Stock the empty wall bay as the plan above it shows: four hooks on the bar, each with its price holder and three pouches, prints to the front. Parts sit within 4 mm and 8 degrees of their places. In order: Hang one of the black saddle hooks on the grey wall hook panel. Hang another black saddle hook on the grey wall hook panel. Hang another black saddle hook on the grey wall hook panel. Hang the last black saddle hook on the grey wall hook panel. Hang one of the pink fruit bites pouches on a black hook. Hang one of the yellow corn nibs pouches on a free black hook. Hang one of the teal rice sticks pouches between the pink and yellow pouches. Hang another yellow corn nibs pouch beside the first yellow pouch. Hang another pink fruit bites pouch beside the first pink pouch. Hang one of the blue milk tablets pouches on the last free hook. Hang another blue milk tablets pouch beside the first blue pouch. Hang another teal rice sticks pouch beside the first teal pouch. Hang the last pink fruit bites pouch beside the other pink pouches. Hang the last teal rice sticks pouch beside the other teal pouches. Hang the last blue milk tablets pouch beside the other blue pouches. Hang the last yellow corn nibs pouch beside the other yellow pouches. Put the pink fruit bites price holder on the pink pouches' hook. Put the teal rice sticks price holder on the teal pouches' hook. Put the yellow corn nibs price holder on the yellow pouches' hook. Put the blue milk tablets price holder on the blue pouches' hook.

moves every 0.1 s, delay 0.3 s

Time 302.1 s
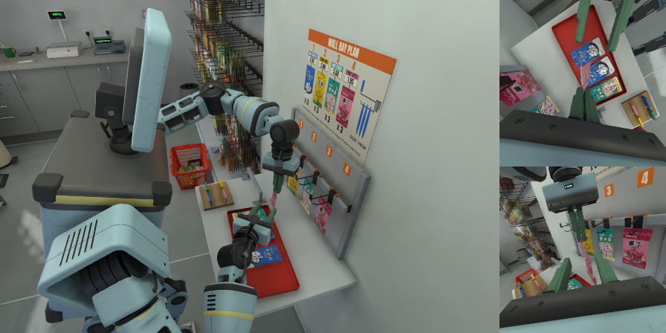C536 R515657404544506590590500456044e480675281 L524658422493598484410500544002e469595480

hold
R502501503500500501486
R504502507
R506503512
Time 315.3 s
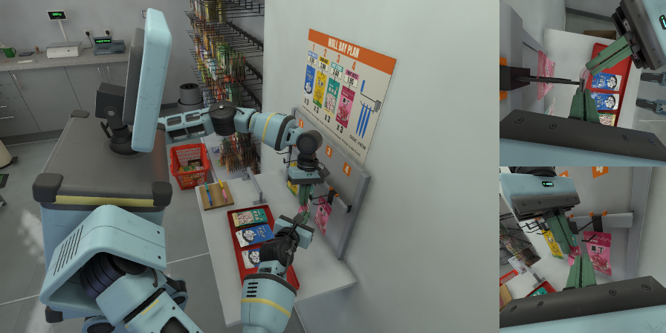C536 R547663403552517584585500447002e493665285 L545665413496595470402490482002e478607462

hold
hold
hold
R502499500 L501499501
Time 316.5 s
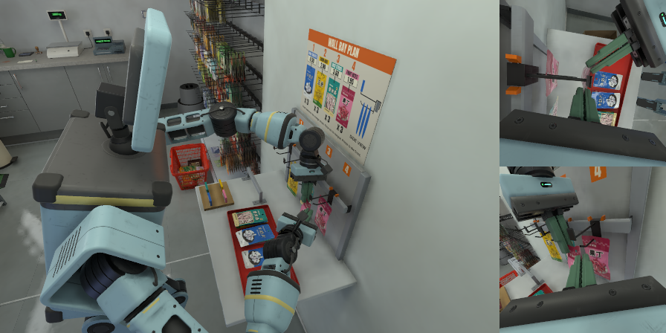C536 R550661405552517584585500447002e495664286 L548663415495595470402489482002e478607460

hold
R500500500
hold
hold
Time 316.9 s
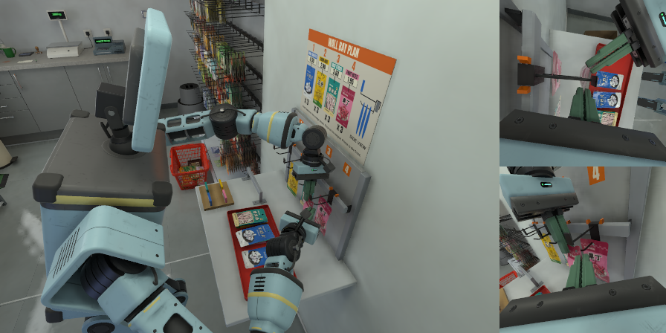C536 R551661405552517584585500447002e497663287 L550662415495595470402489482002e479607457

hold
hold
hold
hold
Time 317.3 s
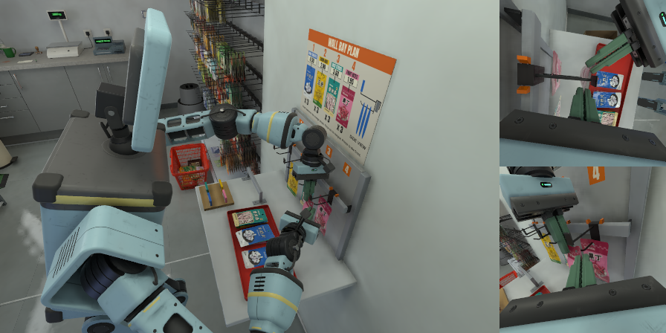C536 R551661405552517584585500447002e497663287 L549662415495595470402490482002e479607457

hold
hold
hold
R501500500 L501500501
R502501501 L502500502
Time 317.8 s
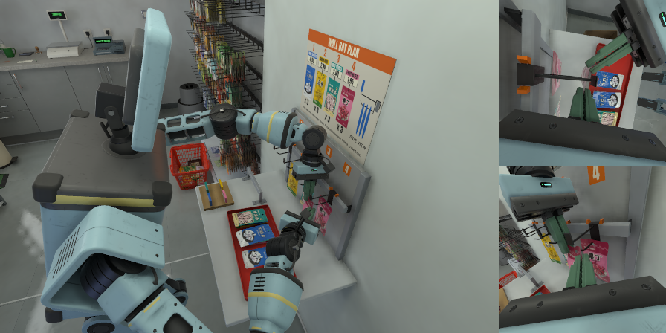C536 R551661405552517584585500447002e497663287 L549662415495595470402490482002e479607457

R502501502 L502501502
R502501502 L503501502
R503501501 L503501502
R503502500 L503501501
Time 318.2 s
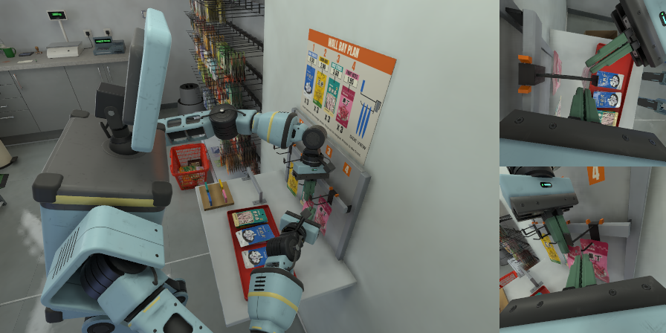C536 R552661405552517584585500447002e497663287 L550662416495595470402490482002e479608457

R503502500 L503502501
R504502501 L503502501
R504502501 L503502501
R503502501 L503502502
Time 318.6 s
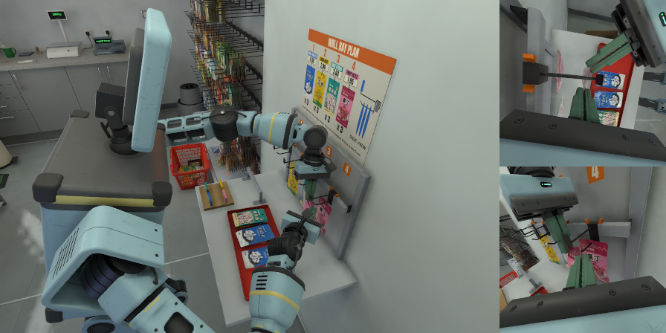C536 R553661406552517584585500447002e497663288 L551662417495595470402489482002e480609455

R502502501 L503502501
R502501500 L502501501
R502501500 L501501501
hold
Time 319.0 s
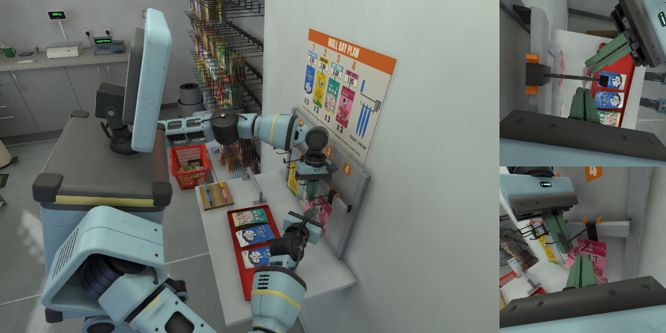C536 R554662407552517584585500447002e498663289 L552663417495595470402489482002e480610452

hold
R500500500
hold
hold
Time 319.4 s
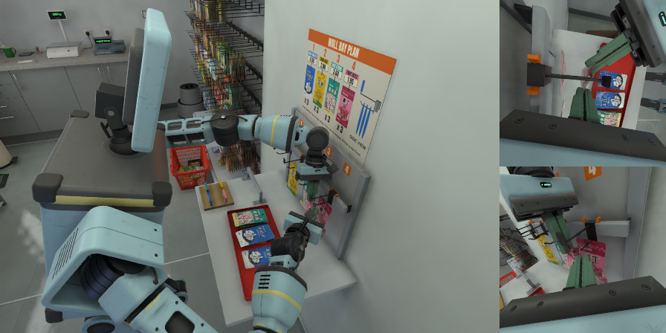C536 R555662407552517584585500447002e498663289 L553664417495595470402489482002e480611451

hold
hold
hold
R500500500 L500499501
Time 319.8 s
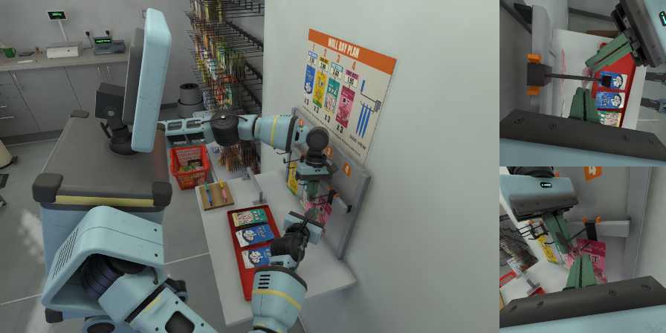C536 R555662407552517584585500447002e498663289 L553664417495595470402489482002e480611451

R500500501
R499499502 L500499502
L499500502
R499499502 L499500502
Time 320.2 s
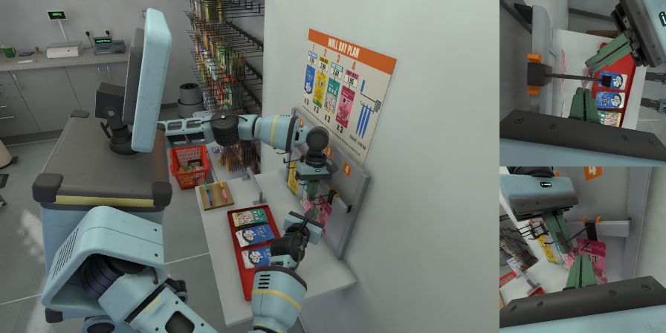C536 R555662407552517584585500447002e498663289 L553664417495595470402489482002e480611451

L499499502
hold
L500500501
hold
